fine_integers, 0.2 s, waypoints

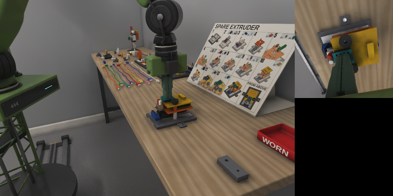R 780 -72 71, 0 0 -100, 86 52 0, 0. Base. Camera 846 -644 317, -21 90 -38, 98 20 -7
77964,-7246,7108,15433,27362,31,0,0,0,0

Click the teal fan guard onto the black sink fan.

77968,-7248,6200,15438,27371,24,23,-2,-1,-2
